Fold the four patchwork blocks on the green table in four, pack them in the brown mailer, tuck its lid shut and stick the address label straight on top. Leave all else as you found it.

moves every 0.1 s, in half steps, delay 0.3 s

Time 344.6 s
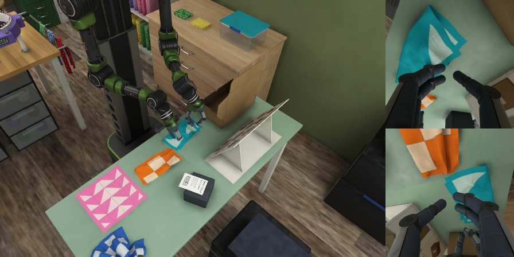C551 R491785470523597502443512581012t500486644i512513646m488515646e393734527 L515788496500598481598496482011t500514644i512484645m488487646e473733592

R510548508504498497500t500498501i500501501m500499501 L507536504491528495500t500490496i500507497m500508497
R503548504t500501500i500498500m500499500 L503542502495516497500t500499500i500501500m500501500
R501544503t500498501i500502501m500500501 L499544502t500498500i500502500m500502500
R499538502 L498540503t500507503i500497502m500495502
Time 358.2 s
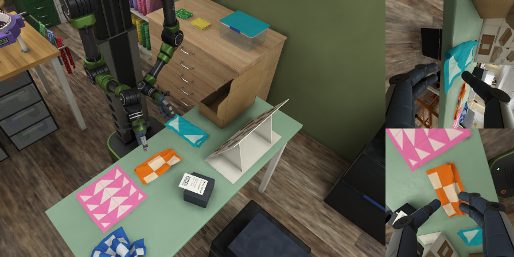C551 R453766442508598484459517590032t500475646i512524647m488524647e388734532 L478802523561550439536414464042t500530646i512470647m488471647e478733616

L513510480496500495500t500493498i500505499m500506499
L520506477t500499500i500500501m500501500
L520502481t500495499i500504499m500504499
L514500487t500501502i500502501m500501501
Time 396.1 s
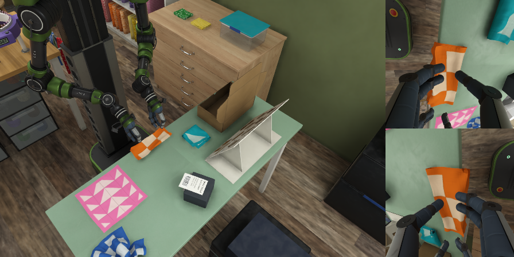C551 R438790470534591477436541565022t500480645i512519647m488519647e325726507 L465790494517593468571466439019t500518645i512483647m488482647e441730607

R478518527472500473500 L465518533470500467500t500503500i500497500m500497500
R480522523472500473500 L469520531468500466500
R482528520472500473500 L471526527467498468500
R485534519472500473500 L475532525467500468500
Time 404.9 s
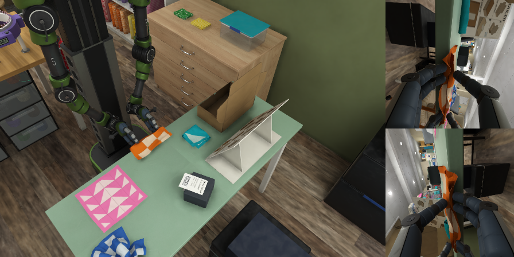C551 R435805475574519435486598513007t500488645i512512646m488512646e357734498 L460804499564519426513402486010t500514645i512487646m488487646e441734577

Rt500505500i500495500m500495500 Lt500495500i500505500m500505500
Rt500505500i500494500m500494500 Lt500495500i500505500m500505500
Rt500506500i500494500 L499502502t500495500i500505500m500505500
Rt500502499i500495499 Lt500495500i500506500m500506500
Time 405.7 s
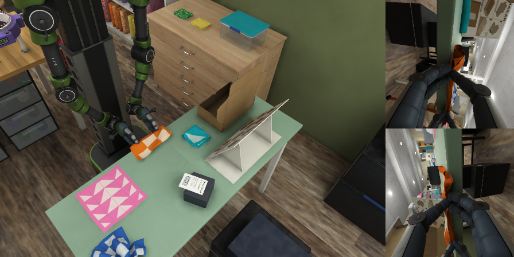C551 R435805474574519435486598513000t500493647i512506648m488506648e358734498 L460805499564519426513402486000t500506647i512493648m488495648e440734575

R500500500i500487494
Lm500510495
hold
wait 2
R500492500506500506500 L502494501506500506500
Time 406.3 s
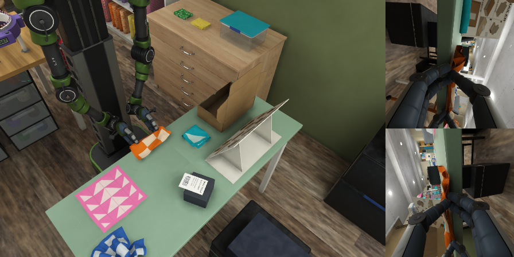C551 R436805475574519435486598513000t500495646i512505648m488506648e358734499 L459805499564519426513402486000t500505647i512494648m488498646e440734575

R500484500512500511500 L503486499512500511500
R501470498522500519500 L504472497521500521500
R502458497527500526500 L505458496527500526500
R506446494532500529500 L508444490531500531500
R510436490533498532500 L512436486532502534500
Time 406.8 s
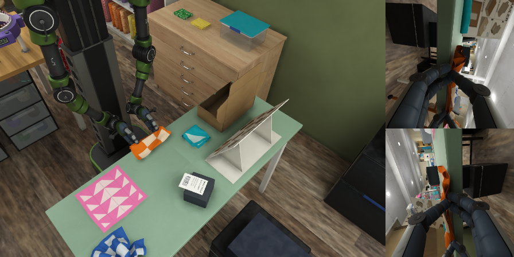C551 R436804474573523435484597516000t500495646i512505648m488506648e354734497 L460805499564522426515403484000t500505647i512494648m488498646e442734579

R519428483534498533500 L519428478533502535500
R526422473534498533500 L526422473532502534500
R535416467534500530500 L533416466533502532500
R540414461534500530500 L540414461531500531500
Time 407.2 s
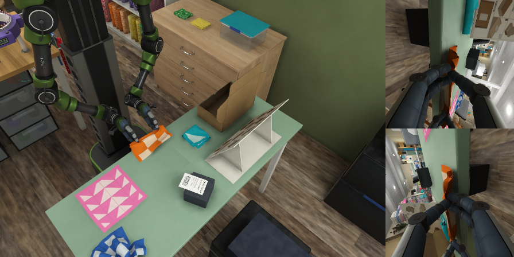C551 R437798473567543440470590531000t500495646i512505647m488506648e336730491 L461798497559543432530410469000t500505647i512494648m488498646e452732598

R547412453532500529500 L547410453529500530500
R553412447528498527500 L553412447527500529500
R552420449523496520500 L550422448521502523500
R544434458517496514500 L543436455515502518500
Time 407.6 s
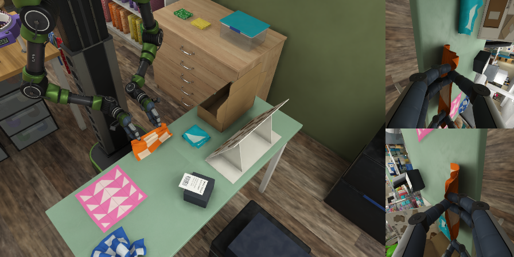C551 R441787469557565450454576547000t500495646i512505647m488506648e324726497 L466787493549565442546424453000t500505647i512494648m488498646e450729610

R529458473 L527460472510502510500
R514478487504498505500
R505492496
hold
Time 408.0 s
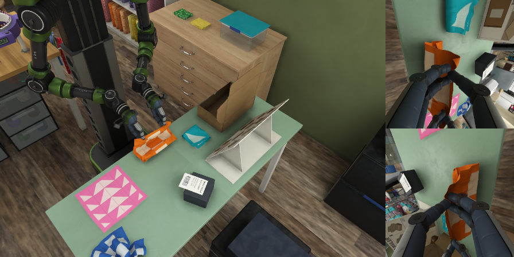C551 R449775461548579461445561557000t500495646i512505647m488506648e328727507 L473775485538579452556439444000t500505647i512494648m488498646e442730607

hold
hold
hold
hold
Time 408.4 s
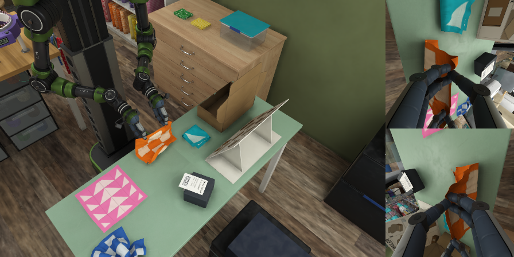C551 R451772459547581463443559557000t500495646i512504647m488506648e331728508 L475772483536581454557442442000t500505646i512494648m488498646e441730605

hold
hold
hold
R509484491502500501500 L509484491502500501500
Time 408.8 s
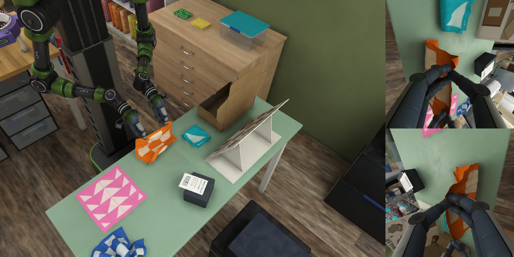C551 R451772459547581463443559557000t500495646i512504647m488506648e331728508 L475772483536581454557441442000t500505646i512494648m488498646e441730605

R520468481503500504500 L520468481503500504500
R535448467506500506500 L534446464504500505500
R546434455508500507500 L544434454508500507500
R553424447509500509500 L553424447510500508500
R555420443509500509500 L556420444509500509500
R557420443510500510500 L557420443509500509500
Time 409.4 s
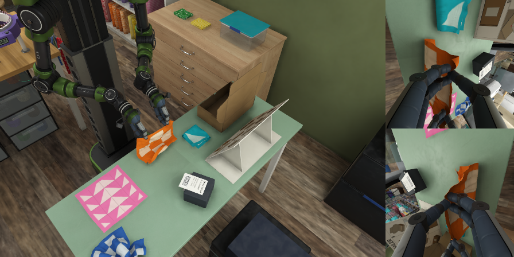C551 R453769457545582464442557558000t500495646i512504647m488506648e334729508 L477769481535582455558443442000t500505646i512494648m488498646e440731602

R557420443510500510500 L557420443509500509500
R557420443510500510500 L558420441511500509500
R557424443509500509500 L557424443511500509500
R548436451509500509500 L549436449510502508500
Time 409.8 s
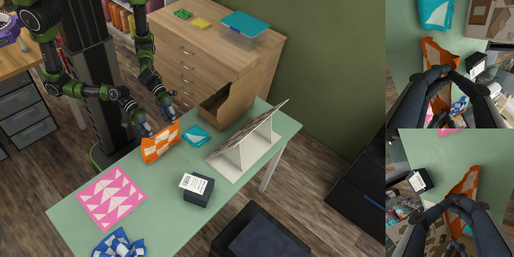C551 R462757448541586468440551561000t500495646i512504647m488506648e348733507 L486757472531586459561449439000t500505646i512494648m488498646e440734589

R538450461 L537450463506502506500
R522468478504500505500 L523468479504500505500
hold
hold
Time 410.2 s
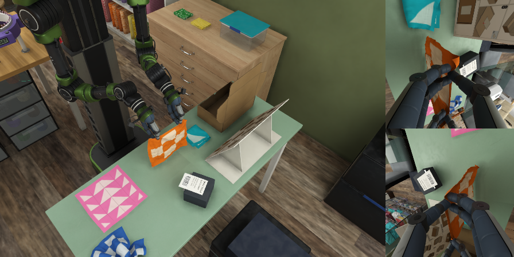C551 R471745439536589473437545564000t500495646i512504647m488505648e366734500 L495745463527589464563455436000t500505646i512494648m488498646e444734571

R497496501
hold
hold
hold
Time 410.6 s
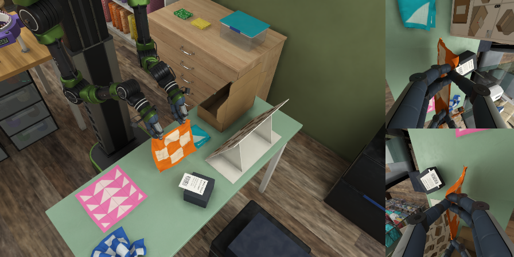C551 R474742436534591475436542565000t500495646i512504647m488505648e372734497 L498742460525591465564458435000t500505646i512494648m488498646e447733566

hold
hold
hold
hold
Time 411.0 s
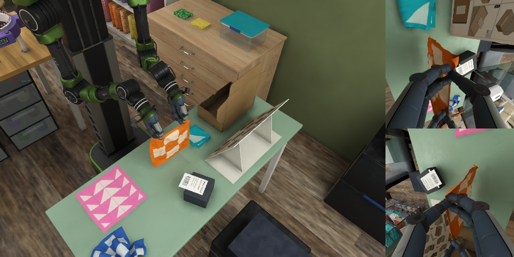C551 R474741436534591475436542565000t500495646i512504647m488505648e372734497 L498741460525591465564458435000t500505646i512494648m488498646e447733565

hold
hold
hold
hold
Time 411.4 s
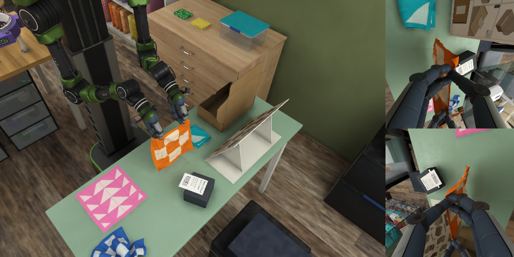C551 R474741436534590475436542565000t500495646i512504647m488505648e372734497 L498741460525591465564458436000t500505646i512494648m488498646e447733565

R513498484 L512498486
R526500469 L526500471
R533502461 L532502463
R525506468 L526508469
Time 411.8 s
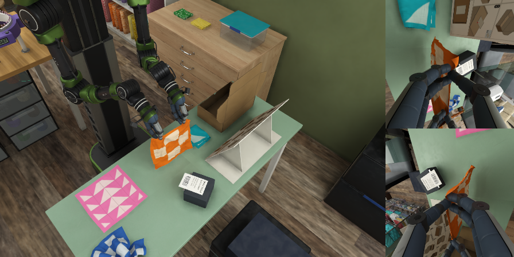C551 R474741436534591475436542565000t500495646i512504647m488505648e372734497 L498741460525591465564458436000t500505646i512494648m488498646e447733565

R500522496 L503522495
R476538523 L477536524498500499500
R458548543497500496500 L458548543497500498500
R451550551494500494500 L450552552494500494500
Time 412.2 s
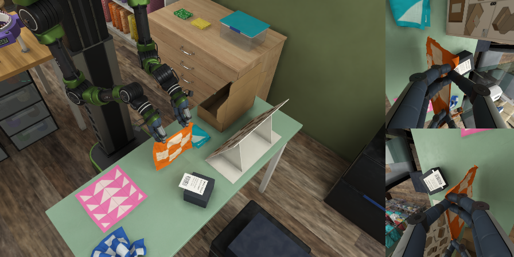C551 R478742431534591475436542565000t500495646i512504647m488505648e377733494 L502742455524591466564458435000t500505646i512494648m488498646e449732560

R451552551492500493500 L451554551494500494500
R453554547492500493500 L453554547492500493500
R454556545494500494500 L454554545492500493500
R453554547495498493500 L454554545492500493500
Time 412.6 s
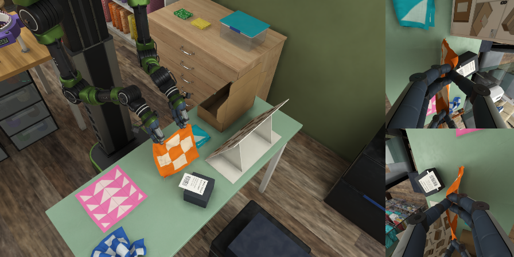C551 R473749435535590474437543564000t500495646i512504647m488505648e369734498 L498749459525590464564457436000t500505646i512494648m488499646e446734568

R452552549495498493500 L452552549495502493500
R451550551494500494500 L451552551494502494500
R451550551494500494500 L451550551496500495500
R452552549494500494500 L452550549496500495500
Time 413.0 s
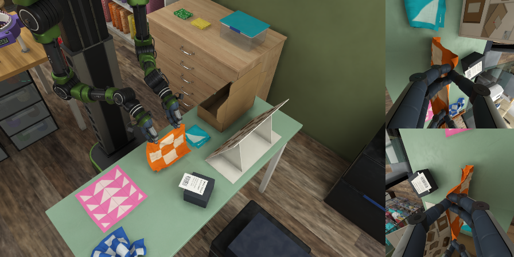C551 R466757442538588471438548563000t500495646i512504647m488505648e356734504 L491757467529587461562452438000t500504646i512494648m488499646e441734581

R452552549 L452550549496500495500
R452550549496500495500 L452552549496500495500
R451548551496500495500 L451550551496500495500
R451548551496500495500 L451548551496500495500
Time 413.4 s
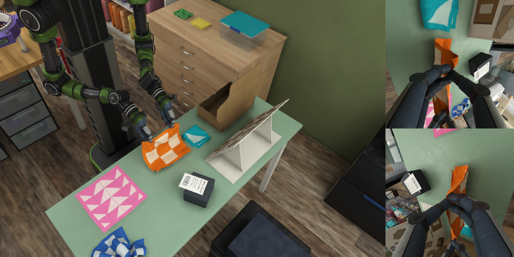C551 R459765450541585468440552561000t500495646i512504647m488505648e344732508 L483765474531585458560448439000t500504646i512494648m488499646e439733593

R451548551496500495500 L451548551496500495500
R451548551 L451548551495500497500
R451548551497500496500 L451548551
R451548551 L451546551497502498500
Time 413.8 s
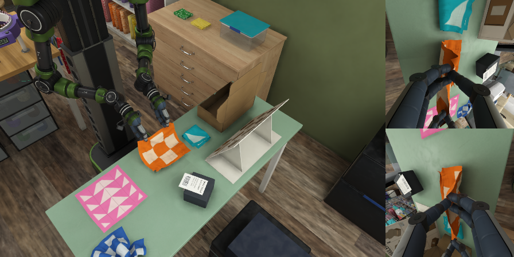C551 R451773458543583466441555560000t500495646i512504647m488506648e333729509 L476773482534583456559445440000t500504646i512494648m488499646e440731603

R449546550497498498500 L451546551
R449544550497500498500 L451546551497500496500
R448544551497500498500 L449544550
R451544551497500496500 L451544551497500496500
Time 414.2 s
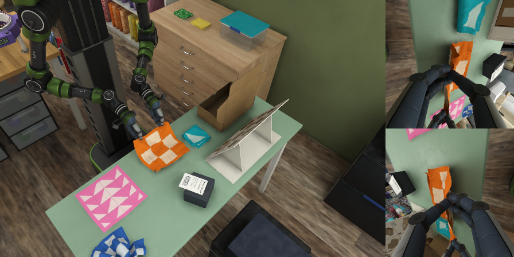C551 R443781466545582465442557559000t500495646i512504647m488506648e325726505 L468781490535582454558443442000t500504646i512494648m488499646e444729610

R452542549497500496500 L452540549497500496500
R457536545496500495500 L457536545497500498500
R463530537 L462530539497500498500
R470524529 L471524532497500498500
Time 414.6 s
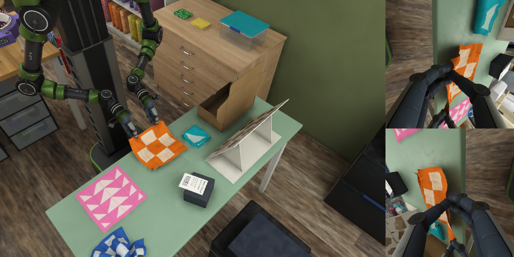C551 R435788474546581463443559558000t500495646i512504647m488506648e320723497 L460788498536581453557441442000t500504646i512494648m488499646e451727613

R482514520498500499500 L482516520
hold
hold
R499500502
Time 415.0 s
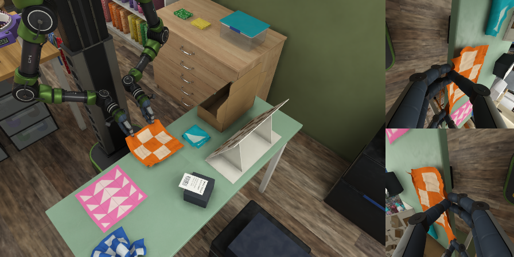C551 R429793480548579462444561556000t500495646i512504647m488506648e320722485 L454793504538579452556439444000t500504646i512494648m488499646e459727612

hold
hold
hold
hold
R500500500
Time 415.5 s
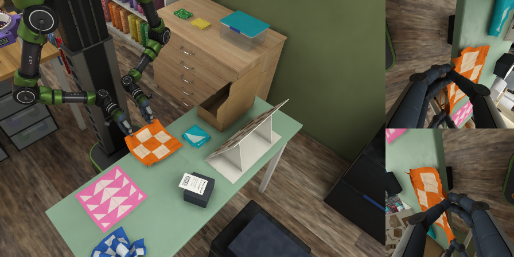C551 R428794481548579461444561556000t500495646i512504647m488506648e321722483 L453794505538579451556439444000t500504646i512494648m488499646e460727611

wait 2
R507488492504500505500 L506486494506500506500
R516474484510500510500 L515472485512500511500
R526458471519500520500 L528456474520500518500
R535450462525500525500 L537450466524500523500
R544448454528500527500 L545450456527500526500
R552454449529500526500 L552456449527500529500
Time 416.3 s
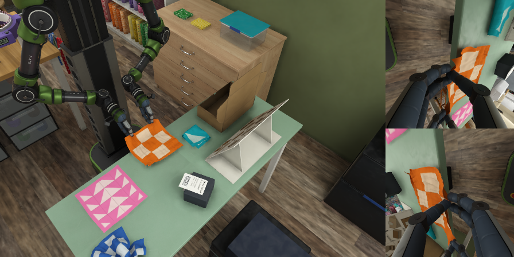C551 R429793480546581463443559557000t500495646i512504647m488506648e320722486 L453793504536581453557441442000t500504646i512494648m488499646e459726612

R557462443531500526500 L557464443529500530500
R561470440530498528500 L559470439529500530500
R562478438532498529500 L560478437529502530500
R561486440532496529500 L559486439529502530500
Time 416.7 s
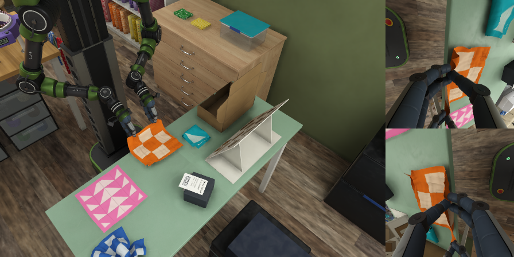C551 R434787474533591475436541565000t500495646i512504647m488505648e321724503 L459786499524591466564459435000t500504646i512494648m488499646e447728613

R560494442532498529500 L559496439531502531500
R560502442531498531500 L558504441531502531500
R557512443531498531500 L558512441532502529500
R557518443531498531500 L557518443532502529500
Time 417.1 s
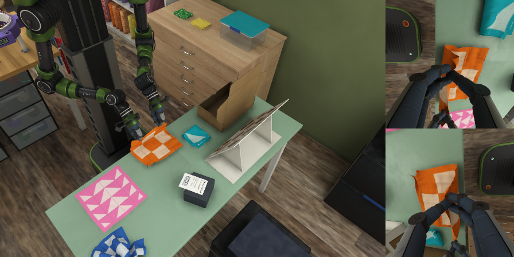C551 R444783465518598491432519571000t500495646i512504647m488505648e340731509 L468783489508598481570481431000t500504646i512494648m488499646e439732597

R555524443531498531500 L557524443531500531500
R555530443531500531500 L555528443531500531500
R553538447531500531500 L553538447529500530500
R551546450530500528500 L551546450530500528500
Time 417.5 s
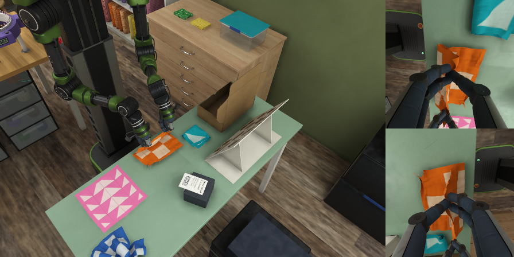C551 R453785456501600508430495571000t500494646i512504647m488505648e362734502 L477785480492600499570505429000t500505646i512494648m488499646e443734576

R543550455525500525500 L545552456525500525500
R535550462521500521500 L537550463521500521500
R526544473515500515500 L528544474515500515500
R517538482510500510500 L519536483510500510500
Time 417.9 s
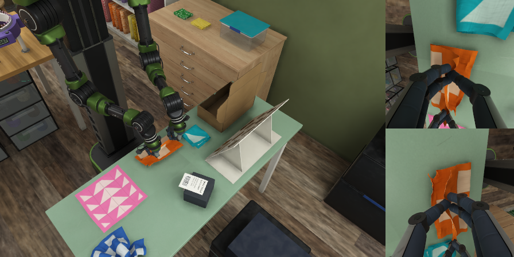C551 R461791447484595526433471568000t500494647i512504647m488505647e384731489 L486791472475596515567529432000t500505646i512494648m488499646e453730554

R510524490 L509524491
hold
hold
hold
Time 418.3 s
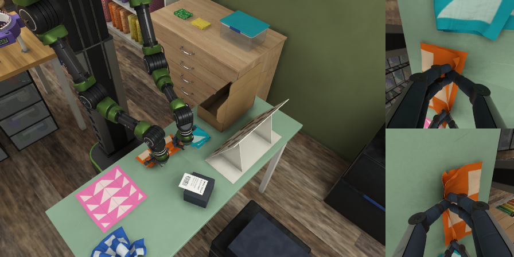C551 R466798442475590535436457564000t500494647i512504647m488505647e397726480 L491798467465590525563543435000t500505646i512494648m488499646e461724540

hold
R499500502498500499500t500516492m500487494 L500500500i500513494
R500500500497500496500t500512494i500492496m500490496 L500500500497500496500t500489494i500510495m500505497
R501500498493500492500t500500497i500502498m500501498 L503500499493500492500t500501498i500500498m500495500
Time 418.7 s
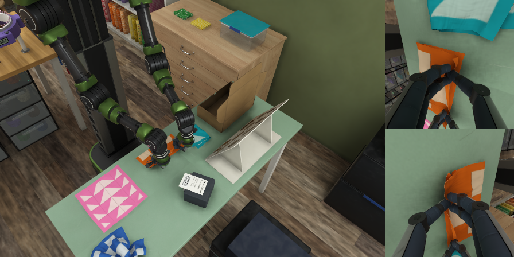C551 R467800441474590536437456564000t500494647i512504647m488505647e399724479 L492800466464590526563544436000t500504646i512494648m488499646e462723538

R502500497488500489500t500499499i500502499m500501499 L504500497488500489500t500502499i500500499m500496500
R506498494485500485500t500489499i500512500m500511499 L506498494485500485500t500512499i500491499m500488500
R510498490480500482500t500494500i500506500m500506500 L510496490482500483500t500507500i500496500m500495501
R522494478478500478500t500491500i500509500m500509500 L522494478478500478500t500510500i500491500m500490501
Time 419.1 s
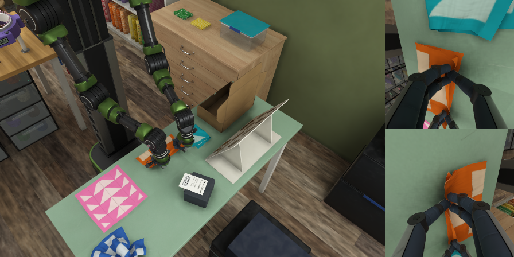C551 R467800441476591534436459564000t500493646i512505646m488506647e398725479 L492800466466591524564541435000t500505645i512493647m488496646e462723539

R530490471475500475500t500497500i500504500m500504500 L531490469475500475500t500504500i500496500m500495500
R526472473473500474500i500502500m500502500 L526474473472500473500t500502500m500496500
R515456485472500473500 L515454485470500472500i500500501m500499500
R494444506470500472500m500499500 L492446507470500472500i500501500
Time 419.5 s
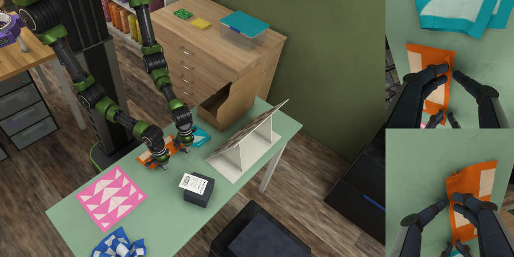C551 R470800439485596524432472568012t500485645i512514646m488514646e394727482 L494800463475596515567528432011t500515645i512487647m488488647e459725543

R477446524472500473500 L477444524473500474500
R467456534479500477500 L467456534478500478500
R467468534485500482500 L467468534484500484500
R476482523490500490500 L477482524490500490500
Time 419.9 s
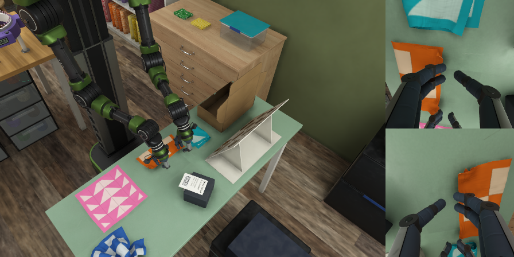C551 R473794436500600509430493571014t500484645i512515646m488515646e387730487 L497794460490600499570506429013t500516645i512486647m488485647e455729550

L489492512
L495498504
hold
hold
